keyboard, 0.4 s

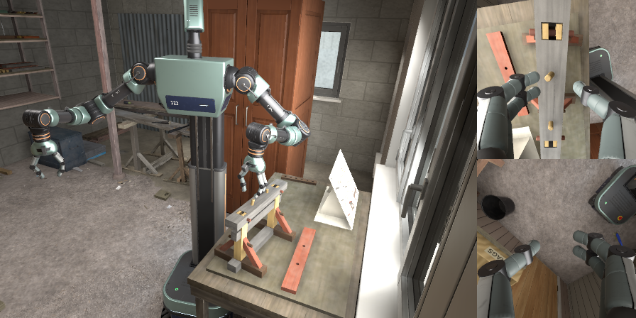R -762 586 1142, 0 100 0, 87 0 49, 45, tips 0 -31 146, 12 30 147, -12 30 147. L 66 594 1055, -7 100 -5, -81 -3 58, 45, tips 0 32 145, 12 -31 146, -12 -30 146. Base. Camera 915, 1 40 92, 100 -3 0

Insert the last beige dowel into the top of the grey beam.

L> d1 f16 i1 l1
